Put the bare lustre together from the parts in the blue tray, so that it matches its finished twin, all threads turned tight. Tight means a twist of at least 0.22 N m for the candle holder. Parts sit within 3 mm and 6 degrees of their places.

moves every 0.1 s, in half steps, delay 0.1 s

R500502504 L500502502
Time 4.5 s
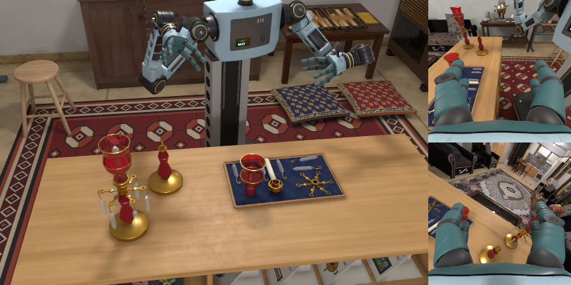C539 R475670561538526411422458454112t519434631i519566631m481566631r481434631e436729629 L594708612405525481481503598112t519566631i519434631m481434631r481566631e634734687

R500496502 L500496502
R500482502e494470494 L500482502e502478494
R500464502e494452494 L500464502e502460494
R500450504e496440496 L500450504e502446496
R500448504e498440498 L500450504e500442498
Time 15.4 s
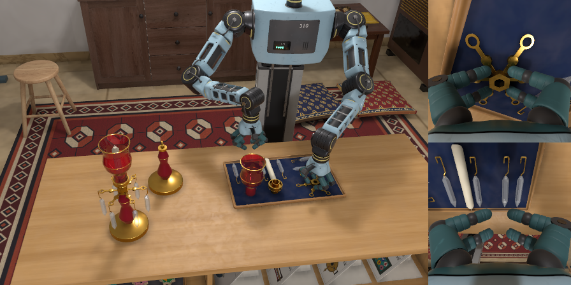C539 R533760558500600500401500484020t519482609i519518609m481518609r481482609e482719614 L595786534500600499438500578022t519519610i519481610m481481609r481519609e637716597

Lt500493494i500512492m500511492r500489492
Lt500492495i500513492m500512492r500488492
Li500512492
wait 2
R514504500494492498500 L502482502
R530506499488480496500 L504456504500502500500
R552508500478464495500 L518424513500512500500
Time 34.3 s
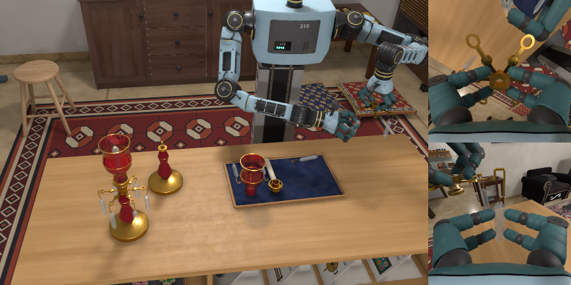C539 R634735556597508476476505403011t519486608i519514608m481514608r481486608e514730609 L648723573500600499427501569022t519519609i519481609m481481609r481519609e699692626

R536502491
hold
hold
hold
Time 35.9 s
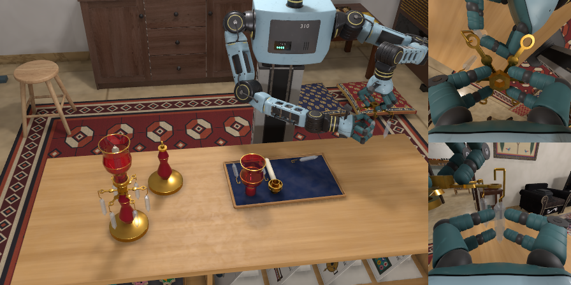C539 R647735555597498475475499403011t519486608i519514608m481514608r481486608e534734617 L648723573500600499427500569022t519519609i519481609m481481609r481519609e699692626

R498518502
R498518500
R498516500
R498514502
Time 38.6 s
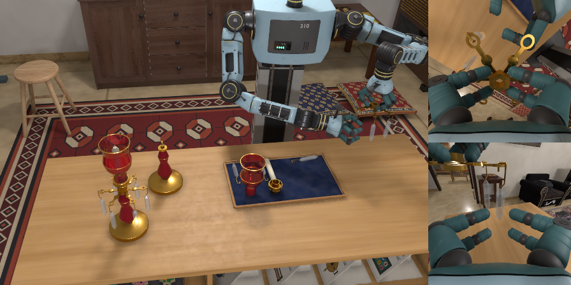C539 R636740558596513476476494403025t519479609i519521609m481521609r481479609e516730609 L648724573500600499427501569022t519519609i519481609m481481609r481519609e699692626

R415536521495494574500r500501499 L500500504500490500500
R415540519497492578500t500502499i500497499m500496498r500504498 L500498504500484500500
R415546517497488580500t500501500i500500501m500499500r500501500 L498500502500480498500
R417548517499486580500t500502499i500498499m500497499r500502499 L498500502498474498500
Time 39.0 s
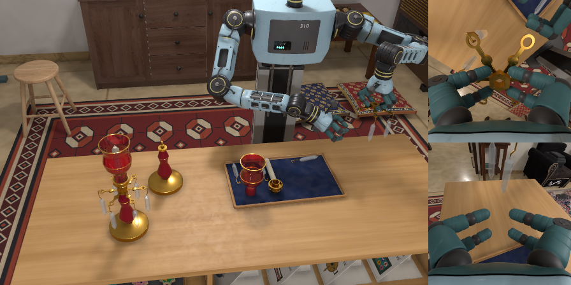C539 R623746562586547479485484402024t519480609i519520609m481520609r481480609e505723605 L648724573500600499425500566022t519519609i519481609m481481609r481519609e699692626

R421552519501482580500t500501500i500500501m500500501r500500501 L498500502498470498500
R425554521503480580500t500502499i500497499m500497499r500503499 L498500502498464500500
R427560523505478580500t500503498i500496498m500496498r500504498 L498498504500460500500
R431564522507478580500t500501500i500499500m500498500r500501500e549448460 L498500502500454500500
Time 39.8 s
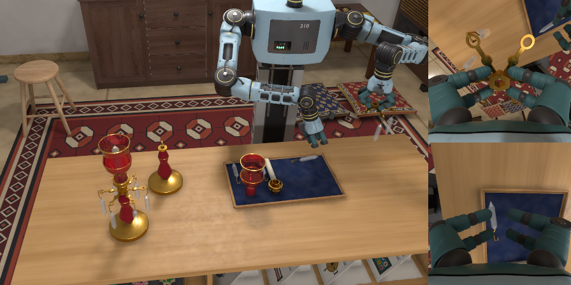C539 R600766568525597494519489402019t519482609i519517608m481517609r481483608e512709594 L648724573501600499405501530022t519519609i519481609m481481609r481519609e699691626

R484560505507488538500 L498500504498450500500
R492540504 L498500502500452500500
L498500502500456498500
L498498502500460498500
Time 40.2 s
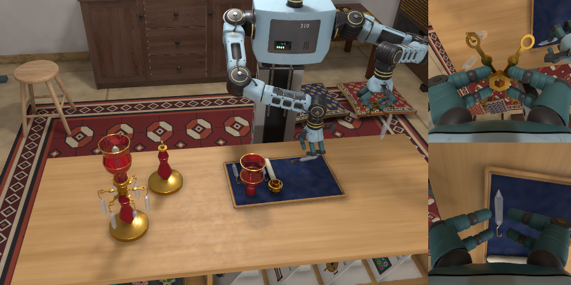C539 R596776570501600500529500404020t519482609i519518609m481518609r481482609e523709593 L648723573501600499400501502022t519519609i519481609m481481609r481519609e699691626

L498498502498466498500e500492496
R498502502500500500500 L498500502498470500500
L498500504500476500500
L498500504500480500500
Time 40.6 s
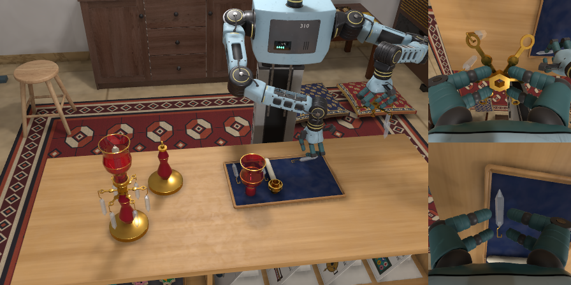C539 R595777570500600500529500404020t519482609i519518609m481518609r481482609e524709593 L648723573502600499402502482022t519519609i519481609m481481609r481519609e699690626

L498500502500486500500
L498500502
hold
Lt500493497m500513490
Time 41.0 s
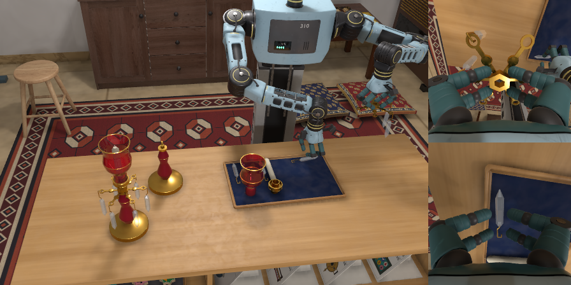C539 R595777570500600500529500404020t519482609i519518609m481518609r481482609e524709593 L648723573502600499404501473022t519519609i519481609m481481609r481519609e699690626

hold
hold
hold
hold
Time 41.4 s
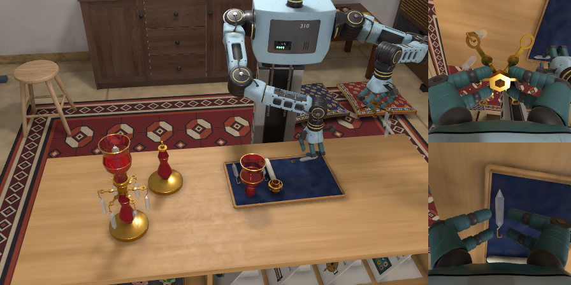C539 R595777570500600500529500404020t519482609i519518609m481518609r481482609e524709593 L648723573502600499404501472022t519519609i519481609m481481608r481519609e699690626

hold
hold
hold
hold
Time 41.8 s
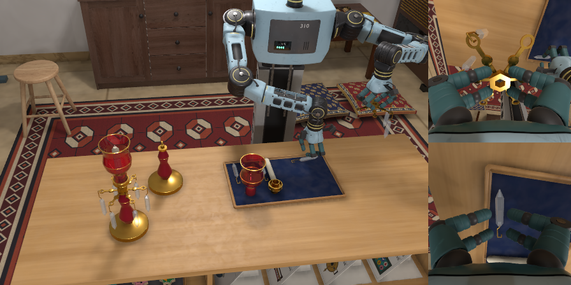C539 R595777570500600500529500404020t519482609i519518609m481518609r481482609e524709593 L648723573502600499404501472022t519519609i519482608m481481608r481519609e699690626

hold
hold
hold
R500512502
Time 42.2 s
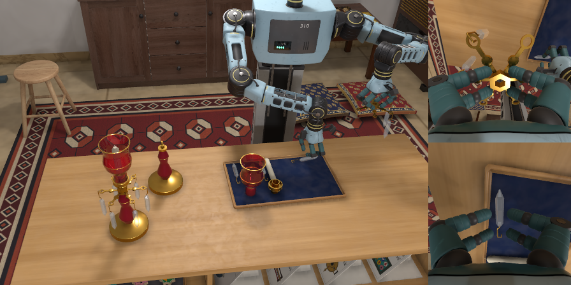C539 R595777570500600500529500404020t519482609i519518609m481518609r481482609e524709593 L648723573502600499404501472022t519519610i519482608m481481608r481519609e699690626

R500524500500502500500
R500536500
R500538500
R500534502
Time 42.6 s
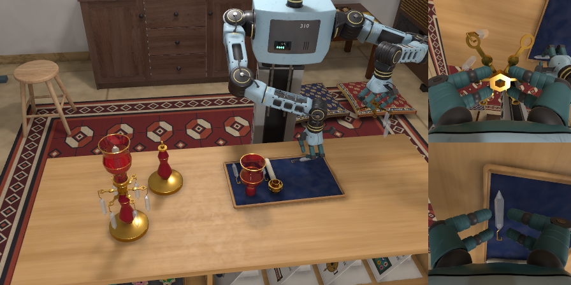C539 R596780570500600500528500404020t519482609i519518609m481518609r481482609e525710594 L648723573502600499404501472022t519519610i519482608m481481608r481519609e699690626

R500528500 Lt500492496i500512492m500512492
R500522496
R502516492
R502512488
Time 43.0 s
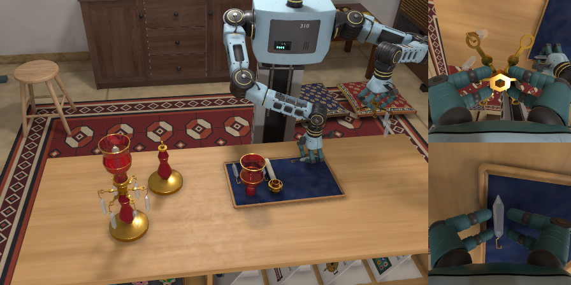C539 R596784569500600500528500404020t519482609i519518609m481518609r481482609e526712595 L648723573502600499404501472021t519519610i519481609m481481608r481519609e699690626

R502510488
R500510490
R500510494
hold
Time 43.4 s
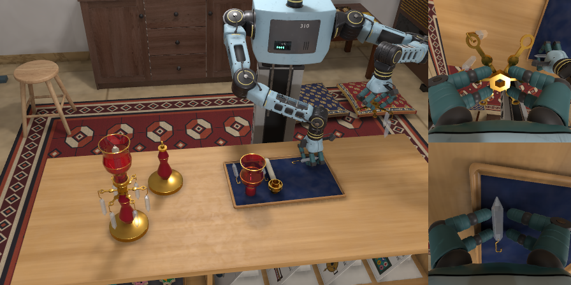C539 R596786567500600500528500404020t519482609i519518609m481518609r481482609e528712596 L648723573502600499404501472021t519519610i519481609m481481608r481519609e699690626

hold
hold
Rt500505501i500496501m500495501r500505501
hold
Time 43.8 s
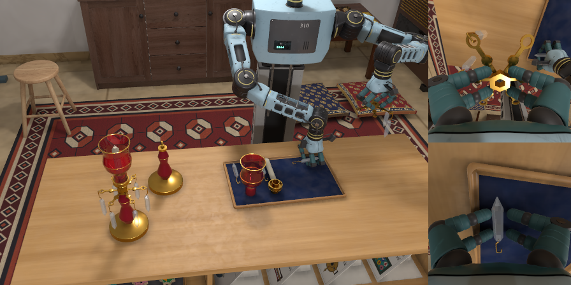C539 R597786567500600500528500404019t519482609i519518608m481518609r481482609e528712596 L648723573502600499404501472021t519519610i519481609m481481608r481519609e699690626

Ri500496500m500495500r500505500
Rt500500501i500499500m500499500r500501500
Rt500501499i500498498m500498498r500502498
Rt500502498i500496497m500496497r500504497
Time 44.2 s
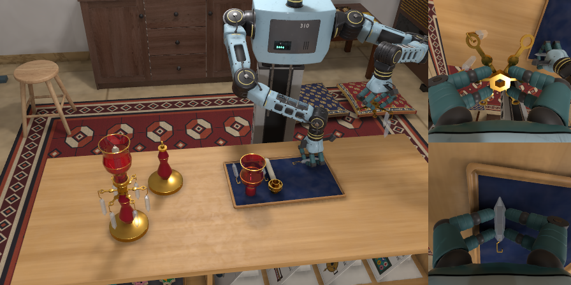C539 R597786567500600500528500404013t519486609i519515609m481514609r481486609e528712596 L648723573502600499404501472021t519519610i519481609m481481608r481519609e699690626

Lt500492495m500512493r500487491
hold
Ri500497499
hold
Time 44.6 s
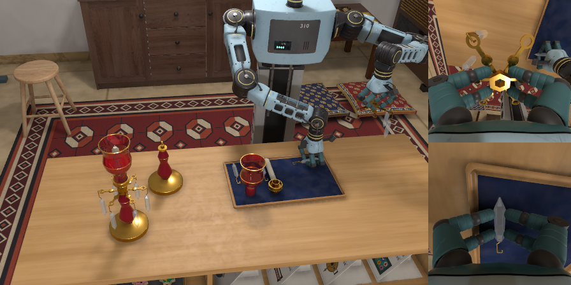C539 R597786567500600500528500404011t519486608i519514608m481514608r481486608e529712596 L648723573502600499404501472021t519519609i519481609m481481609r481519609e699690626

hold
R498490502
R498476502500498500500
R498460502498488494500
R498452502494474486500
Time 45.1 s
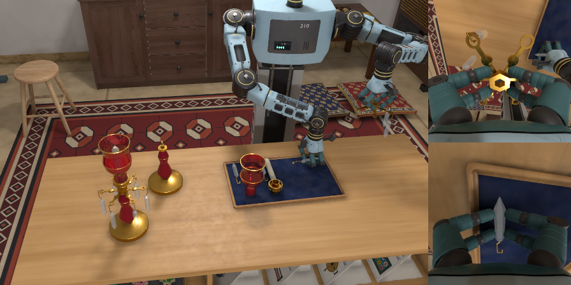C539 R597785567500600500528500404012t519486608i519514608m481514608r481486608e528712595 L648723573502600499404501472021t519519609i519481609m481481609r481519609e699690626

R498446502491458476500e439476484
R500442502487446470500e428476486
R504440500481438465500e426476489
R508440498477434463500e428480496
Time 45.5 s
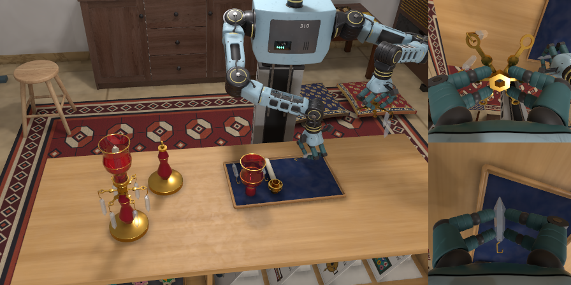C539 R597777567511599497545492411012t519486608i519514608m481514608r481486608e520709593 L648723573501600499404501472021t519519609i519481609m481481609r481519609e699690626

R512440496473432465500
R514442496469432465500
R518442497465434467500
R520444497463436467500t500502499i500497498
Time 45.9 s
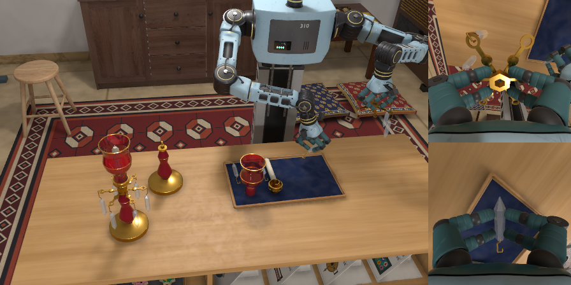C539 R599767566532594491570470435011t519487608i519514608m481513608r481487608e509707593 L648723573501600499404501472021t519519609i519481609m481481609r481519609e699690626

R524444495459438467500i500498499m500498500r500502500
R524448493457440468500t500503502i500497502m500498503r500502503
R518464495467458477500t500503502m500497502r500503502
R510480498t500504502i500497502m500497502r500503502
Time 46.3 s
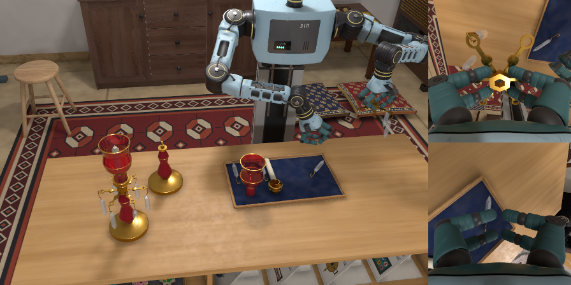C539 R604758565552584486579446471005t519489608i519510607m481510607r481490607e502706594 L648723573501600499404501472021t519519609i519481609m481481609r481519609e699690626

Rt500505501i500496501m500496501r500504501
Rt500505500i500495500m500496500r500504500
Rt500502498i500497498m500497498r500503498
Rt500502498i500497498m500496498r500504498
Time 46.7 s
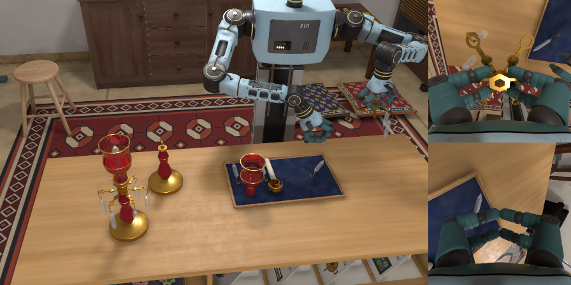C539 R605755564558580485578440484000t519494610i519507610m481507610r481493610e500705595 L648723573502600499404501472021t519519609i519481609m481481609r481519609e699690626

R498492502t500500498i500499498m500499498r500501498
R498482502502502502500t500494500i500505500m500505500r500495500
R498486498508508512500t500489500i500510500m500510500r500490500
R498502494515514523500t500490500i500511500m500511500r500489500
R498530490523522535500
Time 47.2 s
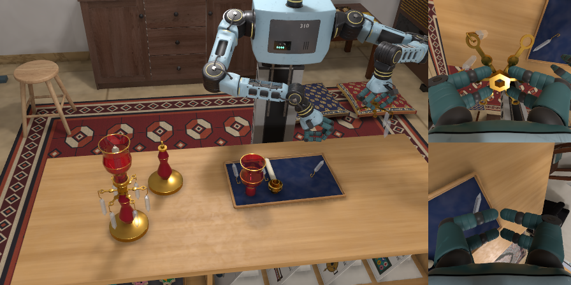C539 R605753564557581485579441482006t519489609i519510609m481510609r481490609e500704594 L648723573502600499404501472021t519519609i519481609m481481609r481519609e699690626

R498554486526528545500t500497500i500504500
R499570482526534551500
R497576478526536555500
R497574478522536555500
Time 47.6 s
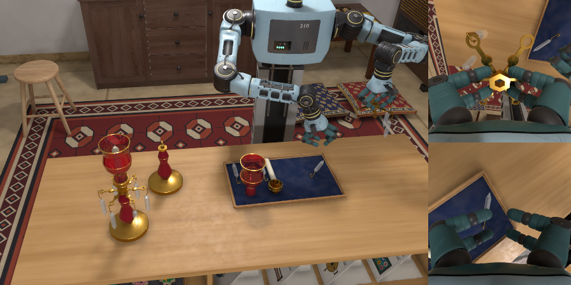C539 R605760562537593491586462465020t519482609i519518609m481518609r481482609e512703591 L648723573502600499404501472021t519519609i519481609m481481609r481519609e699690626

R497568478518536553500
R497562484513530542500
R496556492507520530500
R498542498503512518500
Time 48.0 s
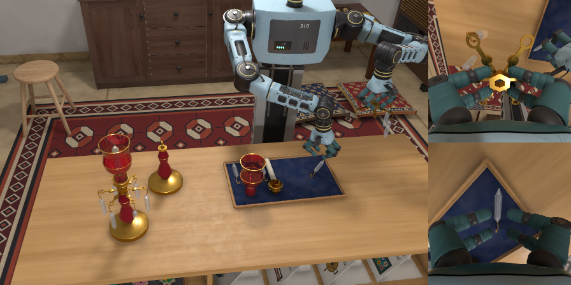C539 R604771558508600498584493446020t519482609i519518609m481518609r481482609e532703592 L648723573502600499404501472021t519519609i519481609m481481609r481519609e699690626

R498526500
R498512500
hold
hold
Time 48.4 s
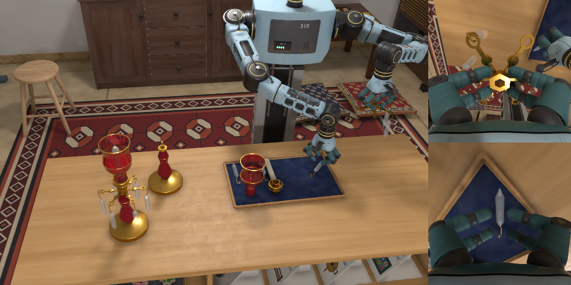C539 R604777558500600500581500441020t519482609i519518609m481518609r481482609e539704594 L648723573502600499404501472021t519519609i519481609m481481609r481519609e699690626

hold
R500516504
R502530504500498498500
R502544504
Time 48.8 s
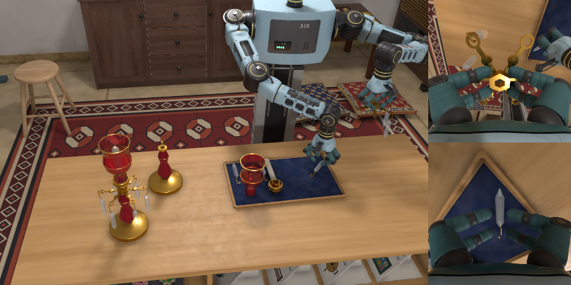C539 R604778558500600500581500441020t519482609i519518609m481518609r481482609e539704594 L648723573502600499404501472021t519519609i519481609m481481609r481519609e699690626

R502548504
R500544504498498500500
R500536502 Lt500492495i500512493m500512493r500487490
R498522502
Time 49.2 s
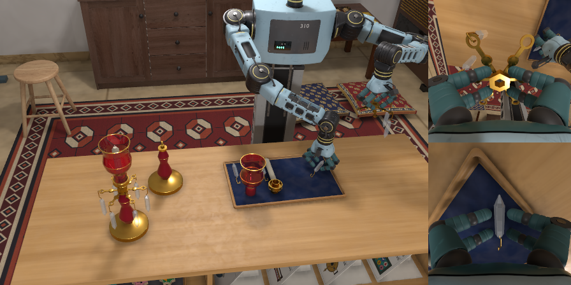C539 R604785558500600500582500442020t519482609i519518609m481518609r481482609e542707596 L648723573502600499404501472021t519519609i519481609m481481609r481519609e699690626

hold
R498506502
Rt500505500i500495500m500495500r500505500
hold
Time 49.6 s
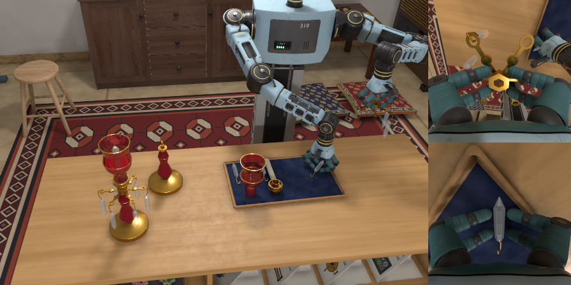C539 R604786558500600499582500443020t519482609i519518609m481518609r481482609e543708597 L648723573502600499404501472021t519518609i519481610m481480609r481518608e699690626

R498506502m500495500r500505500
Rt500499501i500501501r500500501
Rt500501500i500498499m500498499r500502499 Li500513491m500513491r500488492
Rt500502499i500496498m500497498r500504498
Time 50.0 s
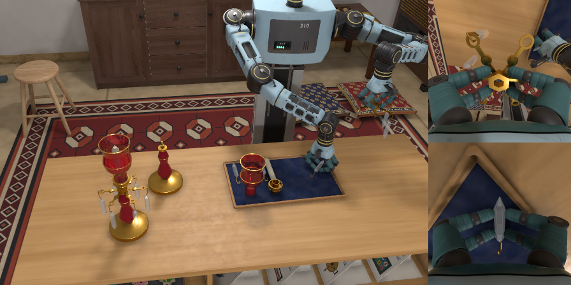C539 R604786558500600499582499443013t519486609i519515609m481514609r481485609e543708597 L648723573502600499404501472021t519518609i519481610m481480610r481518608e699690626

hold
Ri500497498m500497498r500503498
hold
hold
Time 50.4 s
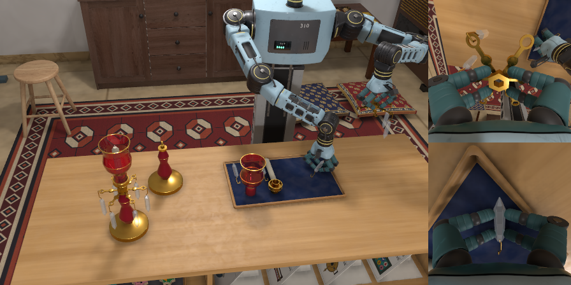C539 R604786558500600499582499443012t519486608i519514608m481514608r481486608e543708597 L648723573502600499404501472021t519518609i519481610m481480609r481518608e699690626

hold
R498492502
R498478502500498498500
R500464502498490492500e469478477
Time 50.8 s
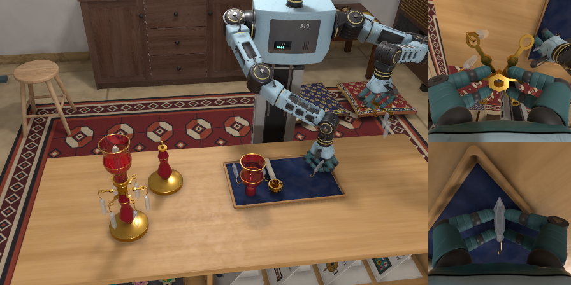C539 R604786558500600499582500443012t519486608i519514608m481514608r481486608e542708597 L648723573502600499404501472021t519518609i519481610m481480609r481518608e699690626

R504454502495480484500
R510450502491466474500
R516448505485454465500 Li500514490r500488493
R524446505481446459500
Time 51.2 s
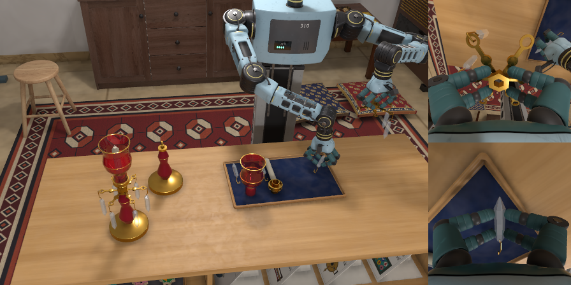C539 R606779558510599497588490453010t519487608i519513608m481513608r481487608e536706594 L648723573501600499404501472021t519518609i519481610m481480609r481518608e699690626

R528446505475442457500t500502499i500497499m500497499r500503499
R530446505471442457500i500498500
R526454505473450463500t500504501i500497502m500497502r500503502
R516470505481468475500t500503502
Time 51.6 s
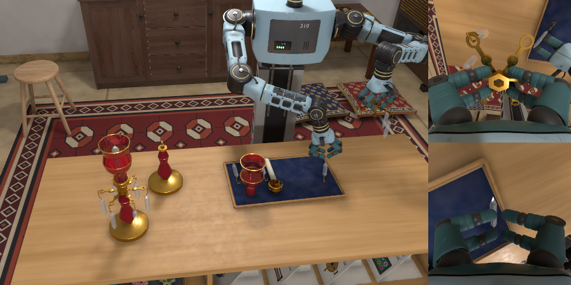C539 R611770558534594490592465484005t519489607i519510607m481510607r481490607e523705592 L648723573501600499404501472021t519518609i519481610m481481609r481518608e699690626

R508486504490484488500t500503502i500497502m500497502r500503502
R502496502t500504501i500496501m500496501r500504501
Rt500504500i500496501m500496501r500504501
Rt500502499i500498499m500498499r500502499
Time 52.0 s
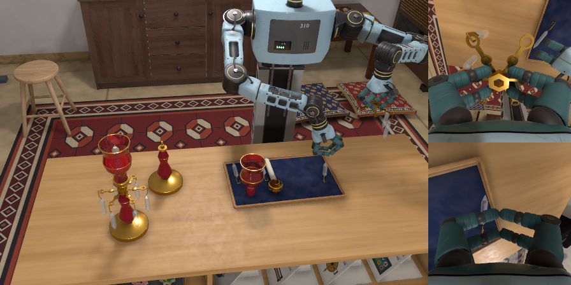C539 R613767559542590488590457496000t519493610i519507609m481507609r481493609e519705592 L648723573502600499404501472021t519518609i519481610m481481609r481518608e699690626

Rt500502498i500497498m500497498r500503498
Rt500503498m500496497
R498498502t500502499m500497498
R498488502t500498499i500502499m500502499r500498499
